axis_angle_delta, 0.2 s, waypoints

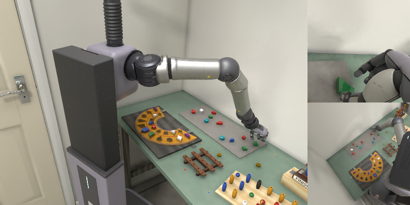R 488 -509 806, 24 10 -97, 39 -92 0, 19, tips 12 18 104, 13 61 105, 5 36 62, -8 34 55. Base. Camera -570 -684 1527, 69 54 -49, 62 -78 1

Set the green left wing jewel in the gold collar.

position: -0.1 0.1 -1.0; rotation: -0.62 -0.22 -0.75 0.7; gripper: 1.9; thumb: 0.0 0.0 0.0; index: 0.0 0.0 0.0; middle: 0.0 0.0 -0.1; ring: 0.0 0.0 0.0
base: 0.0 0.0 0.0
